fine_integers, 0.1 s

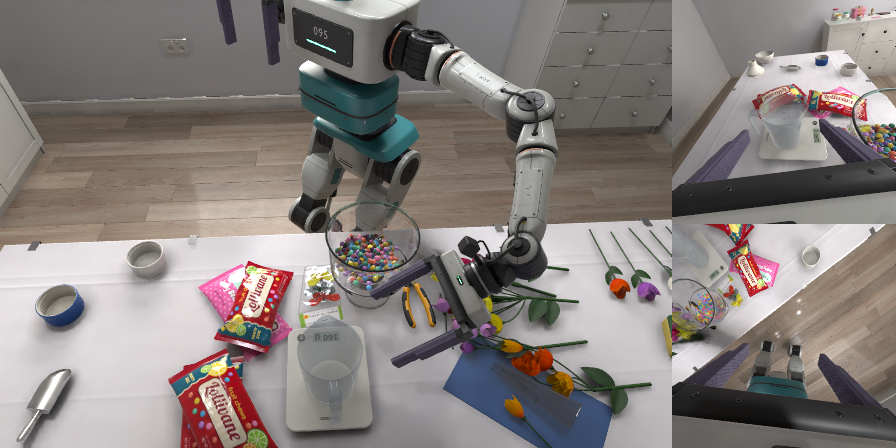R 373 13 477, 0 0 -100, 0 -100 0, 128. L 563 551 202, 68 -49 -54, -59 -81 0, 128. Camera 930 756 905, -51 -46 -73, -67 74 0
37293,1266,47715,-31405,6,-18,12800,56285,55104,20214,24022,-7816,13072,12800

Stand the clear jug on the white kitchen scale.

done
